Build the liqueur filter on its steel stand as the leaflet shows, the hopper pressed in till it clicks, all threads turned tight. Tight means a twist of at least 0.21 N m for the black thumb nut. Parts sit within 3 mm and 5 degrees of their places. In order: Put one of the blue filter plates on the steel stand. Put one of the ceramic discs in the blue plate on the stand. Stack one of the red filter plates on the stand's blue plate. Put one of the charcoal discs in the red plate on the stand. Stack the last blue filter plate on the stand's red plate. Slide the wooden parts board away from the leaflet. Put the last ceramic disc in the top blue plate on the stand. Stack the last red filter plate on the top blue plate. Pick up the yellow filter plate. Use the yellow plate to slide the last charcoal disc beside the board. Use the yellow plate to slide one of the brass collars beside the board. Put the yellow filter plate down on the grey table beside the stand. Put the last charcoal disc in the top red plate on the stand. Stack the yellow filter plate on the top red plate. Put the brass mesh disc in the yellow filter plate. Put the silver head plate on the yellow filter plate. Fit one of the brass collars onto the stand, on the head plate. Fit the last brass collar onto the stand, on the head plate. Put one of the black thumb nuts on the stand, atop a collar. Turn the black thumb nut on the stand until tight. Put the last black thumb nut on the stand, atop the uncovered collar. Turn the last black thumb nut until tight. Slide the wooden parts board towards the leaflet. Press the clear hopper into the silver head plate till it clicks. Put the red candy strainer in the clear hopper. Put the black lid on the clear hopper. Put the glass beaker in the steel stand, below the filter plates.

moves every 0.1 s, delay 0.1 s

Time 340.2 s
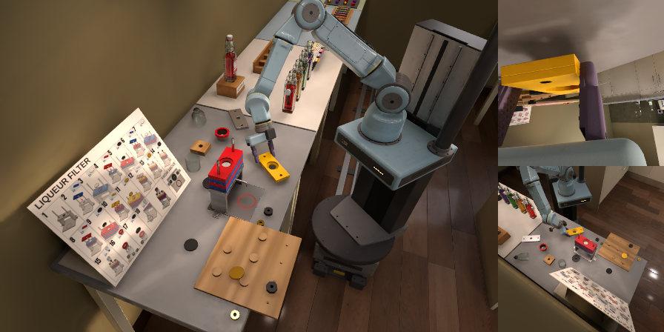C545 R522707472527583451587501550055e547602530

R500511500
R500508500
R500503500
hold
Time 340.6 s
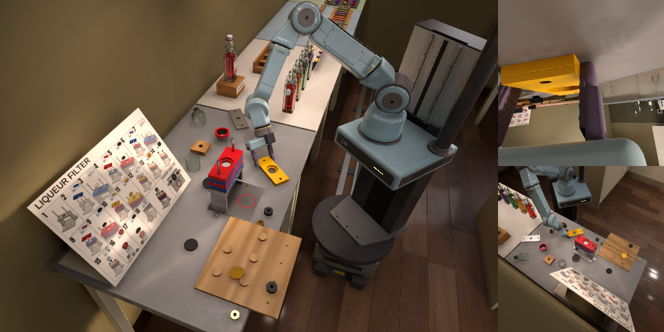C545 R522711472528583451586501550055e545605530

hold
R500501500501500500513
hold
R502500501
R503497501
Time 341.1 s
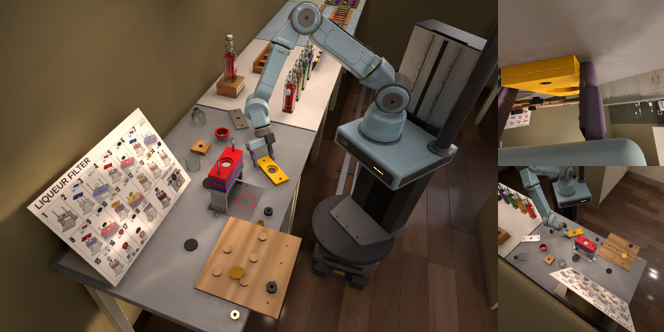C545 R521711472527583451586501550064e545605530

R502490501
R500481500500500501500
R499470499500498505500
R498461497501496510500
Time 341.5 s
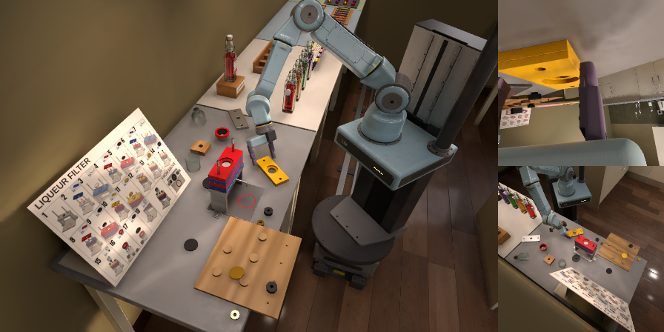C545 R522707472527583451586501550069e548601530

R497456491502494514500
R496456483502493516500
R495461472503492516500
R494468463504492516500
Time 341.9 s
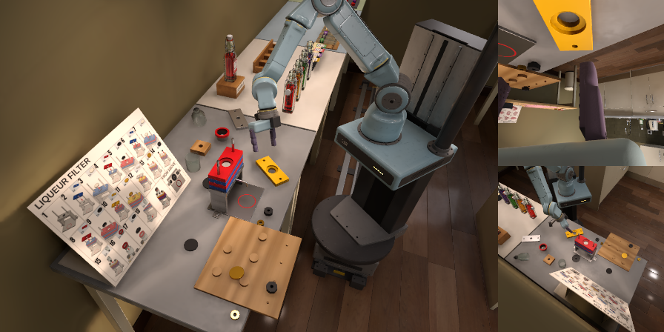C545 R521689468514588455580517557069e560586526

R493478455504492516500
R493488452505492516500
R491495449506492516500
R490499449506492516500
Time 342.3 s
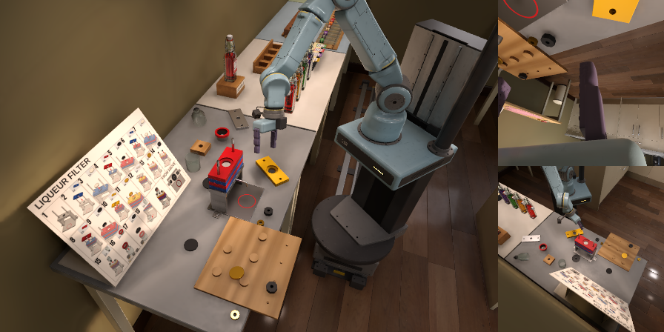C545 R519679450497592461567531568069e566578510

R488501452506492515500
R484501453507492515500
R480500453508492515500
R476500454508492515500
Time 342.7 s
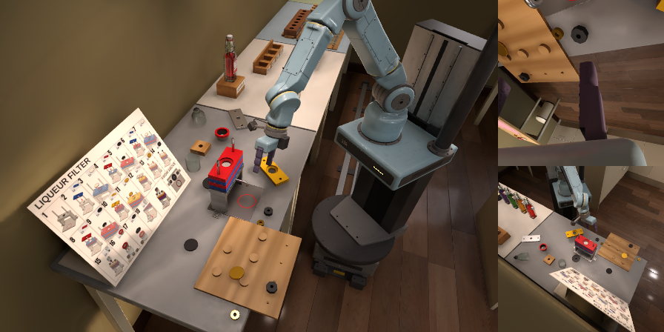C545 R515678431482593468552537577069e567578488

R470501457509492514500
R466501459510492514500
R464501463510492514500
R461503465511492514482
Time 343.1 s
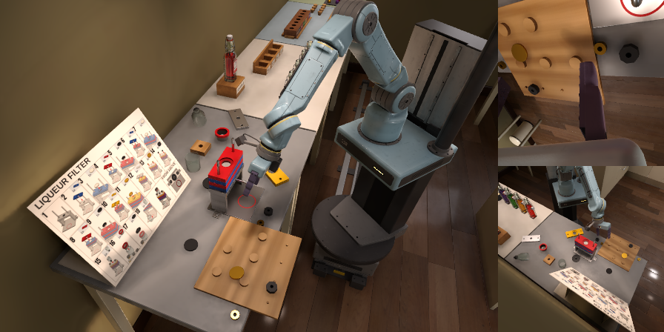C545 R502678409464590477532535588069e568585467

R458508470512493513500
R456513474512493513500
R454518479512493513500
R454524484513494513500
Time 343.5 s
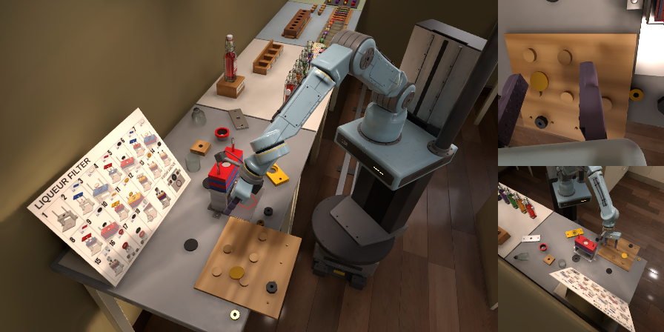C545 R487680396451586485517526595051e564600450

R455529490514494512500
R459531495513494511500
R467528500511495509500
R477521502508497506500
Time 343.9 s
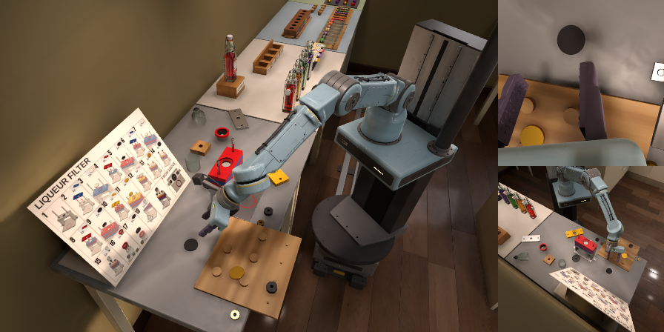C545 R467692389435576496503508600051e558623439

R487512503505499504500
hold
hold
hold
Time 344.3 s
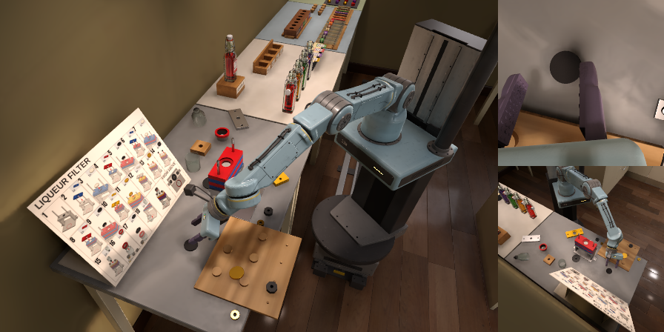C545 R460697389431572500500500600051e556634437

hold
hold
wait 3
R497506500
R494513498
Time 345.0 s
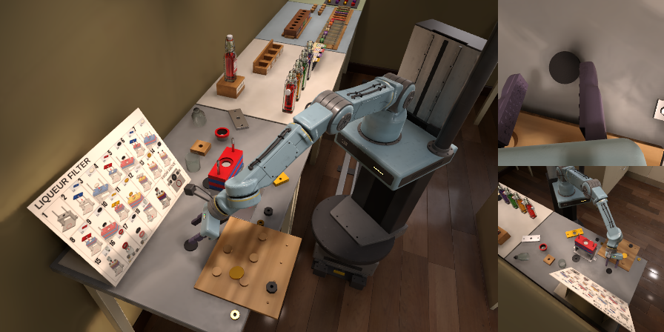C545 R460698389431572500500500600051e556634437

R492524497
R492529497
R495525498
R499516499
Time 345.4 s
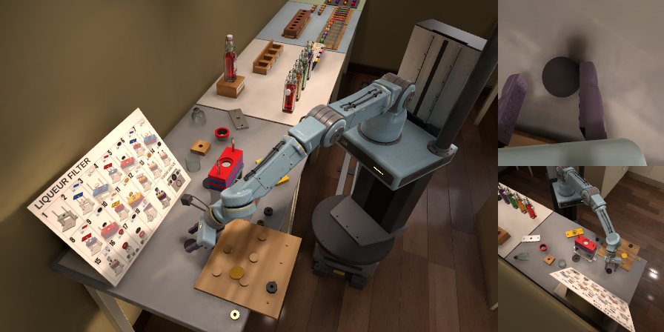C545 R457708388431572500500500600051e553645437

R501507500
R500502500
hold
R500500500500500500486
hold
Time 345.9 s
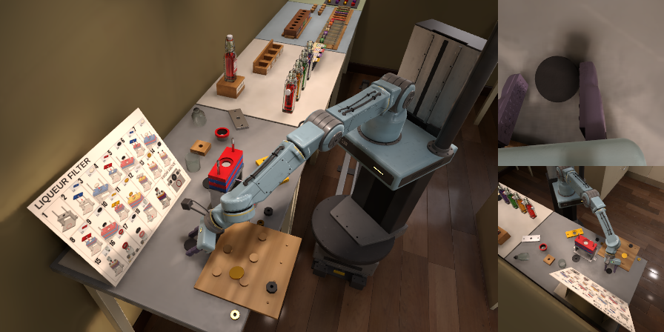C545 R457711388431572500500500600051e553649437

hold
hold
R501498500
R504491500
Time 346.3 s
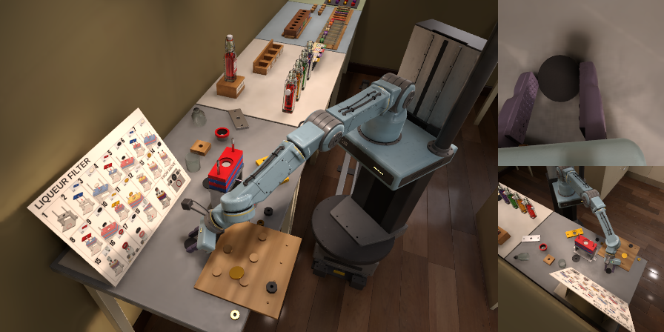C545 R457711388431572500500500600040e553649437

R510482500500501500496
R521474503500503500500
R531468506500504500500
R537466510500504500500
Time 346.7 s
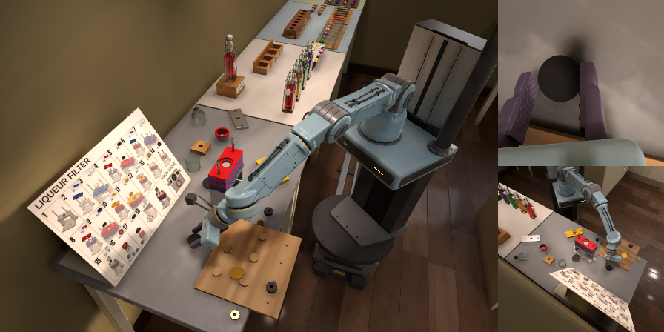C545 R462704388431572501502500600040e556637435

R538467514500505499500
R539467518500505499500
R539467521500505500500
R534467526500506500500
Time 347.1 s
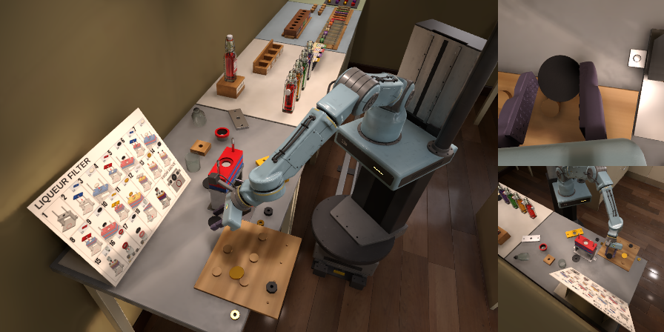C545 R478689394431572505508500600040e570612434

R528467531501506500500
R519466537501505499500
R511467540500505499500e517466521
R502468544500505500500e512471523
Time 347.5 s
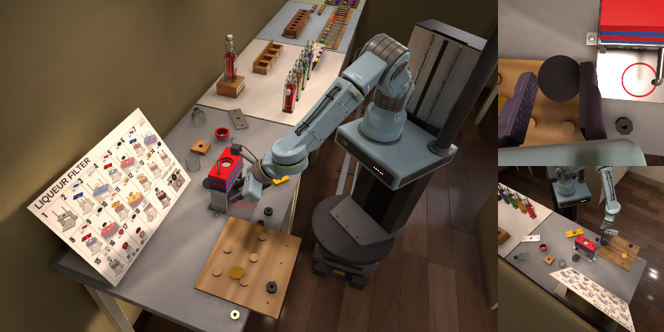C545 R490677405431572510515500599040e582594440

R497470544501505500500
R488473546500505500500
R481479543500503500500
R480492531500502500500
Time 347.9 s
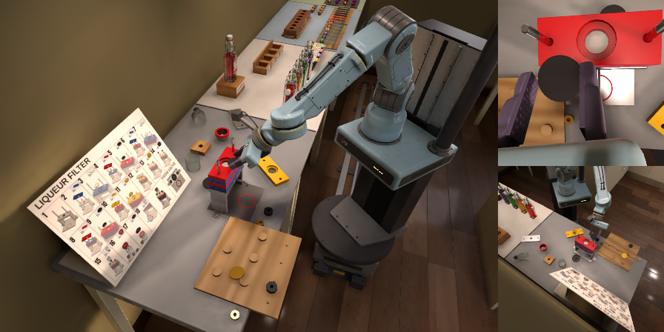C545 R489662427432572515523500597040e585583451

R485506514
R491509504
hold
hold
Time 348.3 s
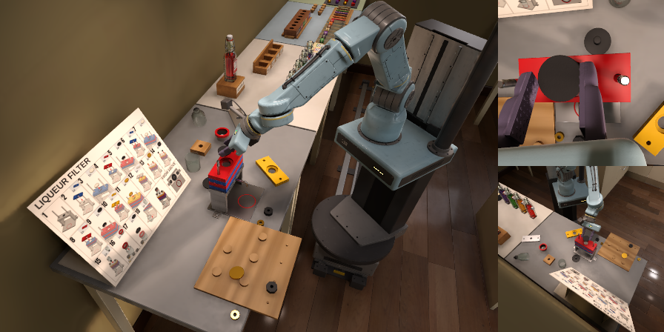C545 R482662435433572517524500597040e580583455

hold
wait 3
R500500499
hold
hold
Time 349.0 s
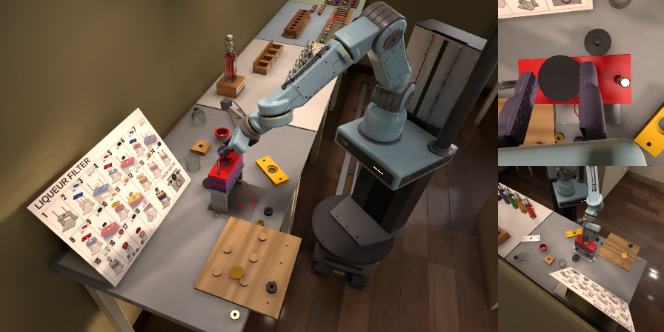C545 R482662435433572517524500597040e580583455

hold
R501505500
R501512500501500499500
R502519500
R502522500500500499500
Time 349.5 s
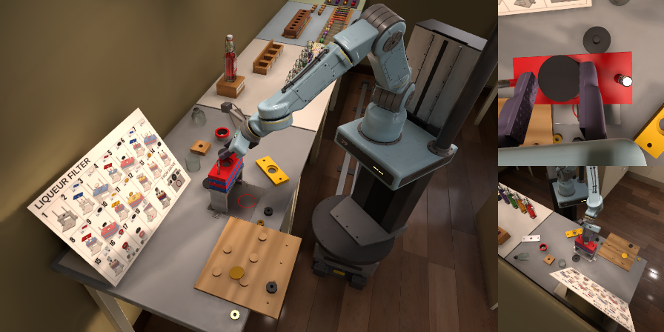C545 R483665435433572517524499597040e580584454

R502519500
R500511500500500499510
R500506500500500499508
hold
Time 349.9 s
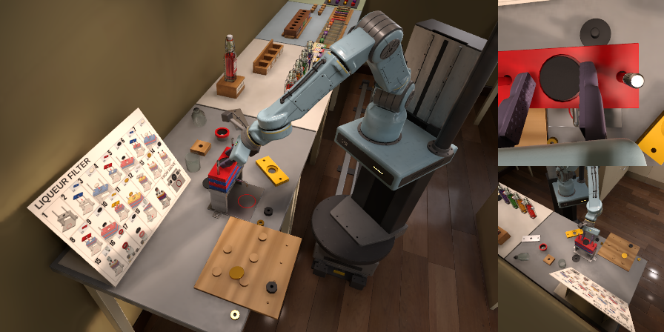C545 R483672435434573517524499597048e578587451

hold
hold
R500499501
R501499502
hold
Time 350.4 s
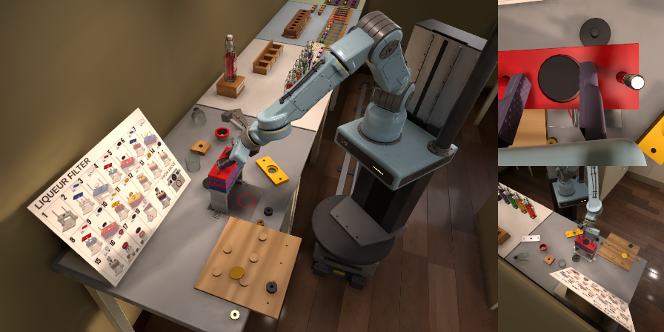C545 R483672435434573517524499597048e578587451

hold
hold
R505494499499501499500
R513489498497503497500
R530490496492507494500
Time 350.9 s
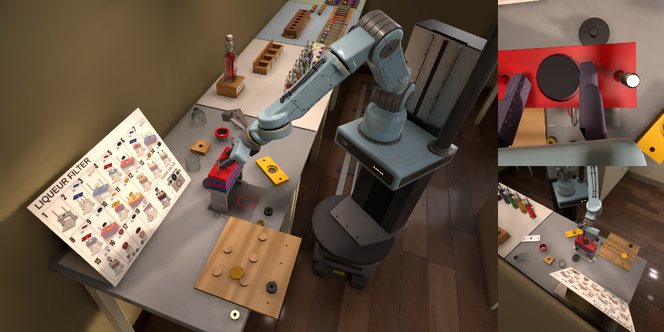C545 R484671435435574517525499597048e579586452

R545497496488511490500
R551507500487513488500
R550517507488514488500
R545525515489514488500
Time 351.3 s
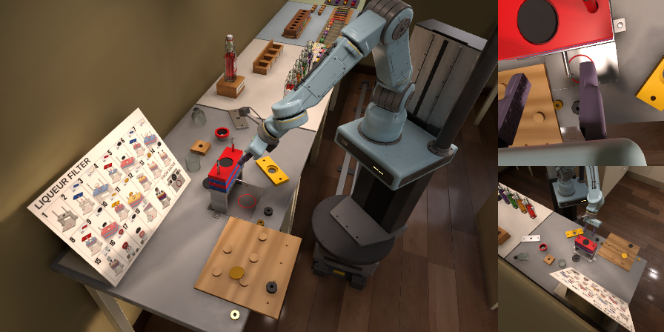C545 R498669434445582514536508593048e585578459

R538529522489514487519
R529531532490515486500
R521531538491516487500
R515530542491516486500
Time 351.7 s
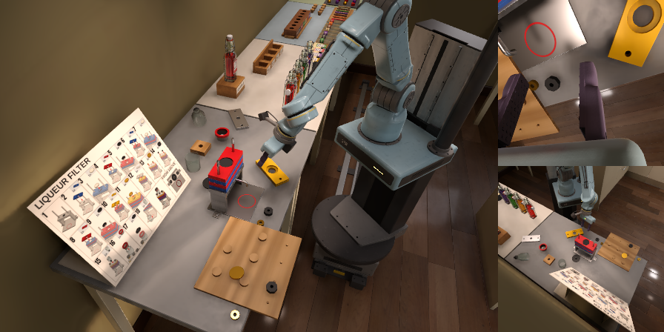C545 R517681444466594509559514579054e583575467

R510527543492515486500
R507527546493516486500
R504524543495515487500
R502518534496512489500
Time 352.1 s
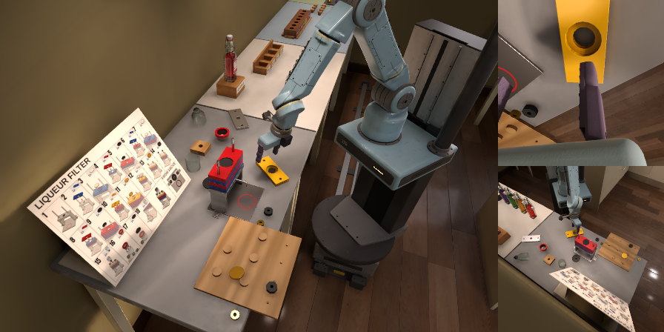C545 R522694463488599503578508561067e571577481

R501512524497508492500
R501506511499504496500
R500502503
R500500500
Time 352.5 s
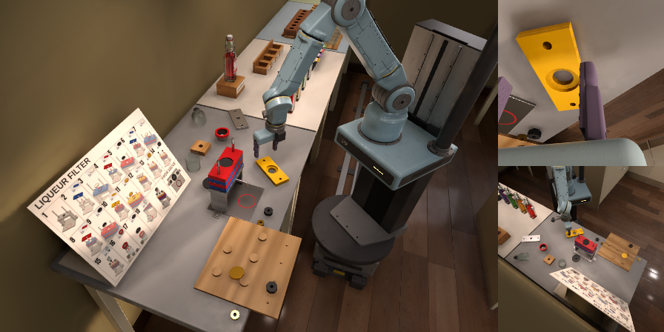C545 R523699474500600500586500551067e564580491

hold
R500500499
R502502494e501501491
R505505488
R510512479
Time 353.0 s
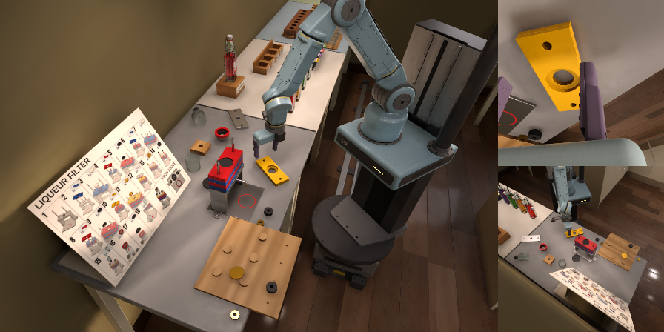C545 R523700473500600500586500550067e564581489

R512517474
R509520478
R505520488
R501517496
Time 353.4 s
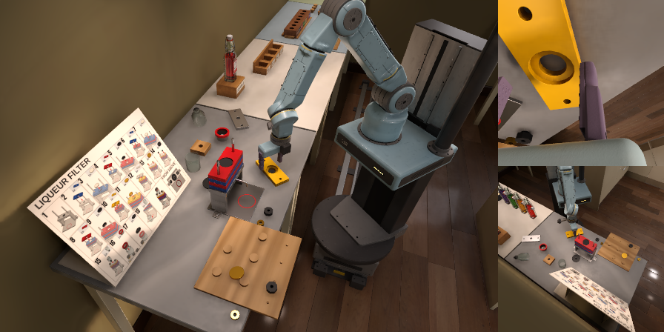C545 R527707463500600500586500550067e562584481

R500513500500500500482
R500507500
hold
hold
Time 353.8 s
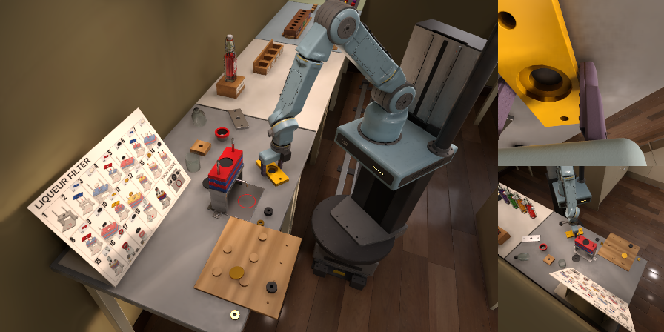C545 R528712462500600500586499550056e559588478

hold
hold
R500498500500500500490
R500491500
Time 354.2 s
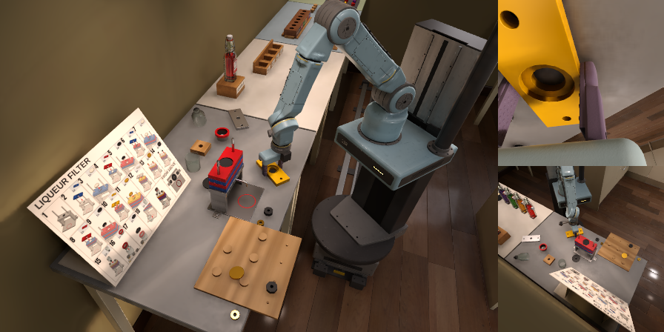C545 R528712462500600500586500550055e559588478

R499480500
R499466500
R498455499
R496451498
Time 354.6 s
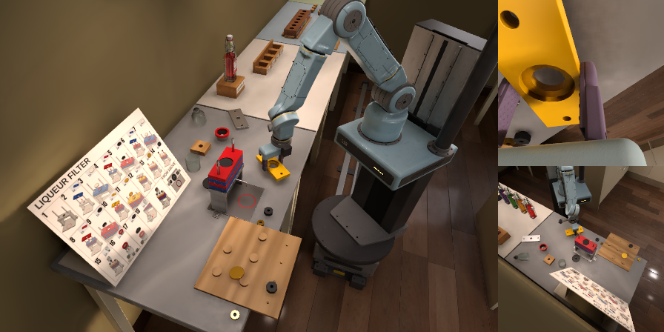C545 R527704462500600500586500550055e564583481

R493450497
R490450496
R488451495500502500500
R483453493500508500500
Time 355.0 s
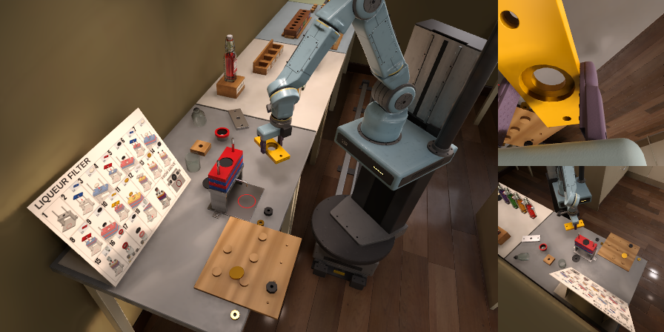C545 R525685461500600500586500551055e575573486

R478455491500514500500
R473460488500519500500
R469465486501521500500
R463471484501522500500
